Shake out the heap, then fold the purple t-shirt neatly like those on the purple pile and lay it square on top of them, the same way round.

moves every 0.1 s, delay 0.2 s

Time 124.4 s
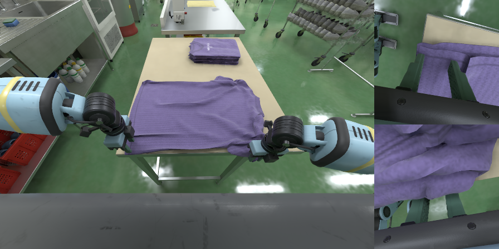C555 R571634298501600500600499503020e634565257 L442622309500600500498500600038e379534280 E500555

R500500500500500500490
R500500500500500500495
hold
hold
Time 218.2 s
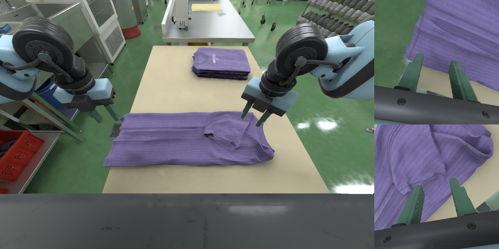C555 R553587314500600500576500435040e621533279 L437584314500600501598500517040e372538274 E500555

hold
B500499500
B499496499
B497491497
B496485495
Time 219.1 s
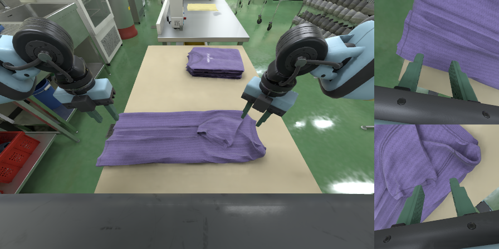C555 R553587314500600500576500435040e620533279 L437585314500600500598500517040e371538273 E500555

B491467489
B490465488
B490464487
B489464487
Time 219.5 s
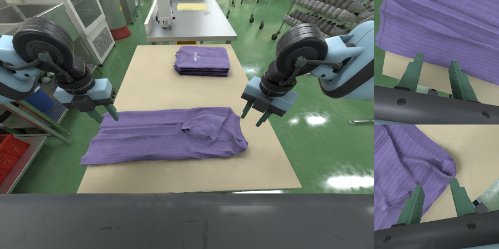C555 R553587314500600500576500435040e619533280 L437584314500600501598500517040e370538273 E500555

B489464488
B490464488
B490466488
B491468489
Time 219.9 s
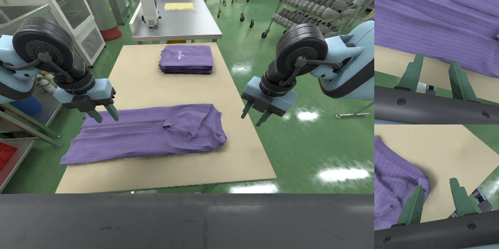C555 R553587314500600500576500435040e619533280 L437584314500600501598500517040e370538274 E500555

B491471490
B492474491
B494478493
B495482494
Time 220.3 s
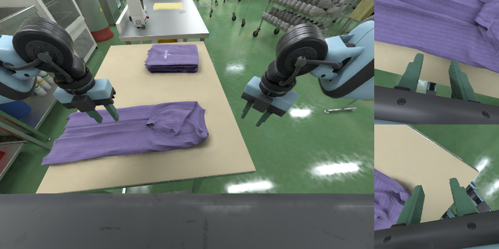C555 R553587314500600500576500435040e619533279 L437584314500600501598500517040e370538273 E500555

B496486495
B498491497
hold
hold
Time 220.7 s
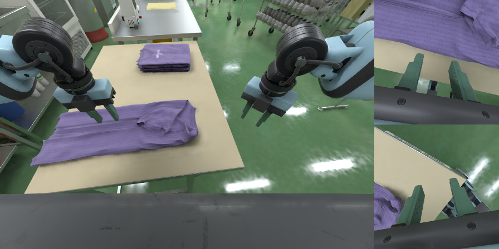C555 R552587314500600500576500435040e620533279 L437584314500600501598500517040e371538273 E500555

hold
hold
hold
hold
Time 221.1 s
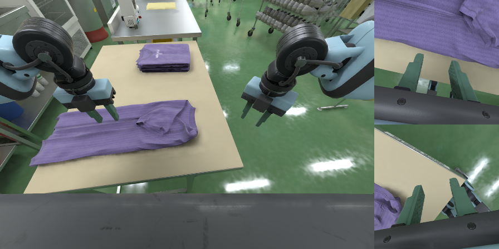C555 R553587314500600500576500435040e621533278 L437585314500600501598500517040e373538273 E500555

hold
hold
R500499500 L500499500
hold
Re500504501 Le500504501
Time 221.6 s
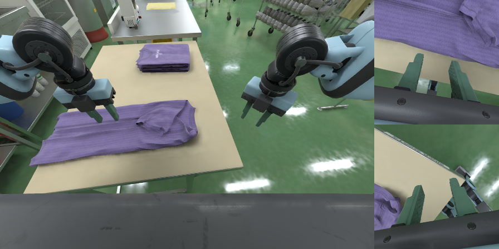C555 R553587314500600500576500435040e621533278 L437584314500600501598500517040e372538273 E500555

Re500507501 Le500508502
Re501509501 Le501509503
Re500509501 L500498500e500509502
Re500510502 Le500510503
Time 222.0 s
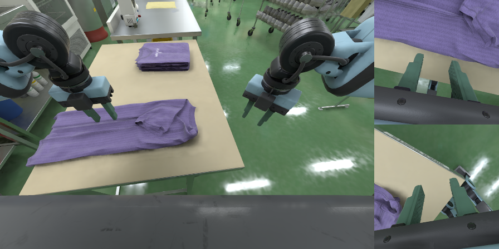C555 R553584313500600500576500435040e621531278 L437581313500600500598500517040e372537273 E500555

R500499500e500511502 Le500512504
Re499511502 Le501511504
Re499511502 Le501512503
Re499512502 Le502512504
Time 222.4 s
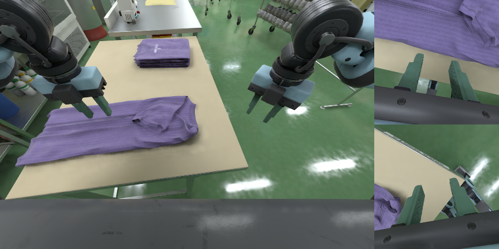C555 R553576311500600500576500435040e621528276 L437573311500600501599500517040e372534272 E500555

Re499513502 L499500500e502513504
R500500500e498512503 Le503514504
Re498512502 L500500500e502512504
Re499510502 Le502509504
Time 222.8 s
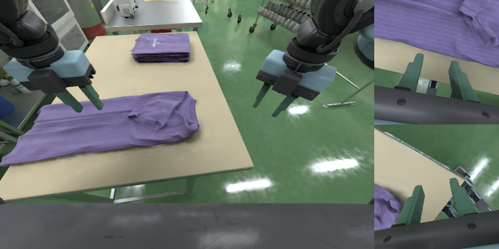C555 R553566308500600500576500435040e621524274 L437564308500600500598500517040e373530271 E500555

R500501500e499509502 L500501500e502508503
Re499507502 Le502507503
Re499506501 Le501506503
hold
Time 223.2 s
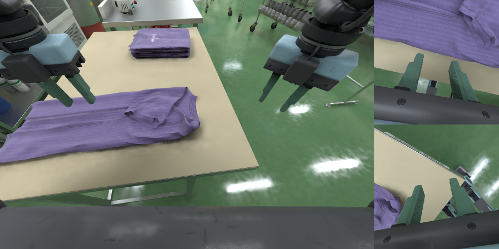C555 R553559306500600500576500435040e620521273 L437557307500600501598500517040e374527270 E500555

hold
hold
hold
hold
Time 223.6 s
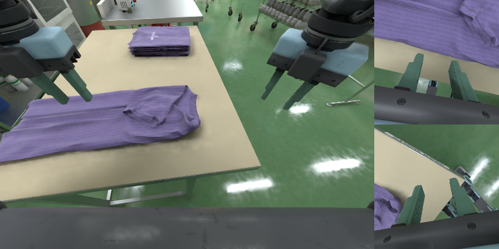C555 R553557306500600500576500435040e620521273 L437555306500600500598500517040e374527270 E500555

L500501500
R499501500500499500530 L502501502500500500525
R492503500500496500500 L510504510e508493507
R485505501500492500500 L520507518e515485512
R481507502500490500500 L524508522500501500500e520485516
R481507502500490500500 L525508523e521492518
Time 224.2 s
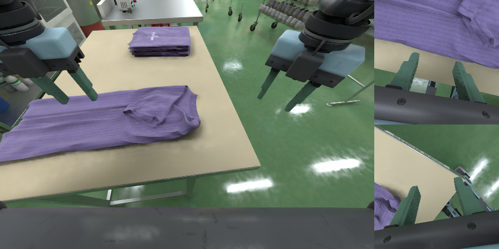C555 R551558306500600500578500437060e619521274 L439556308500600500598500517060e375526272 E500555

R481507501500490500500 L524509523
R481506501500490500500 L524509523
R481506501500490500500 L525508523
R481506501500490500500 L525508523500501500500
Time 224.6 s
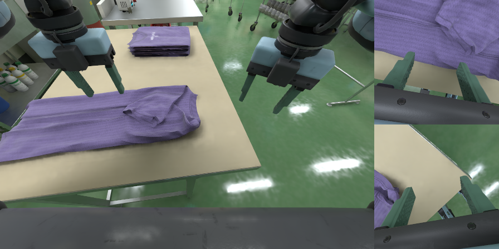C555 R543561306500600500586500450070e613521279 L450559318500600500599500516065e385521279 E500555

R481507501500490500500 L524509523
R481507502500490500500 L524509523
R481506502500490501500 L524508523
R481506501500490501500 L525508523
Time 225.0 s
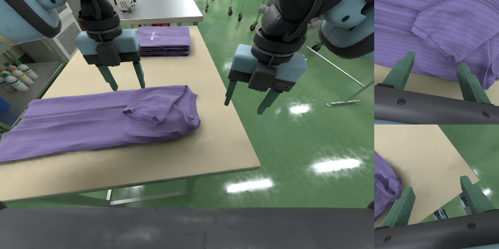C555 R535563307501600500593499463070e607522284 L460563328500600500599500516065e396522287 E500555

R481507501500490500500 L525508523501501500500
R481507501500490500500 L525509523
R481506501500490500500 L524509523
R481506501500490500500 L524508523
